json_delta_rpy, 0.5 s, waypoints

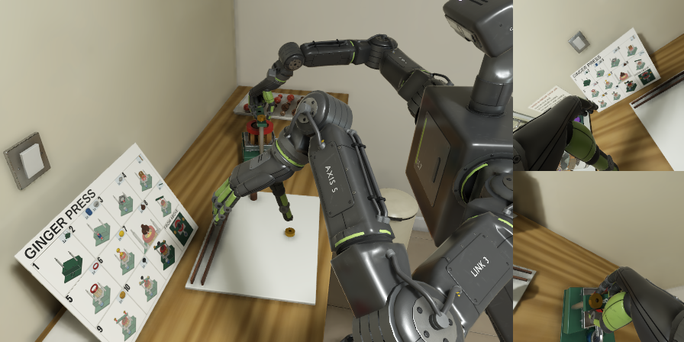R 495 -437 209, -7 3 -100, 93 -37 -7, 17, tips 13 26 124, 15 70 126, 6 45 63, -10 43 56, -22 42 51. L 449 195 307, 0 0 -100, -100 0 0, 96, tips 15 12 123, 21 -106 124, 4 -106 125, -13 -107 122, -28 -104 102. Base. Camera 385 726 736, 9 -84 -54, -99 -11 -1

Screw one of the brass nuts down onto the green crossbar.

{"right": {"position": {"x": -6.4, "y": -2.0, "z": 6.3}, "rotation": {"roll": 4.7, "pitch": 11.8, "yaw": 0.5}, "grip": 0.26, "thumb": {"thumb_x": 1.0, "thumb_y": -6.4, "thumb_z": 0.0}, "index": {"index_x": 0.1, "index_y": 4.6, "index_z": -0.8}, "middle": {"middle_x": 0.0, "middle_y": -1.0, "middle_z": 11.5}, "ring": {"ring_x": 0.1, "ring_y": -1.6, "ring_z": 8.3}, "little": {"little_x": 1.0, "little_y": -3.6, "little_z": 7.6}}, "left": {"position": {"x": -0.1, "y": -0.1, "z": 0.1}}}
